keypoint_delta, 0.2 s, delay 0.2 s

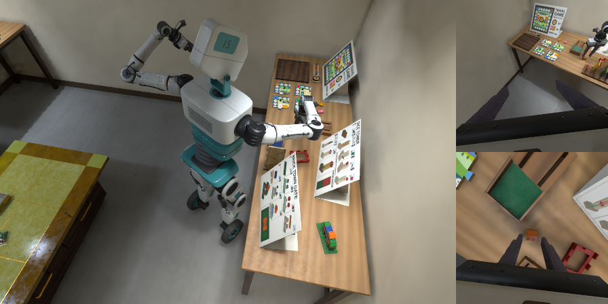R 459 1335 1190, 0 100 0, 33 0 -94, 50. L -172 940 1457, 60 73 33, 50 -1 -87, 128. Base. Camera 1391, 0 80 61, 100 0 0

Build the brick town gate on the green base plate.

R501520501 L500500500 B500500500
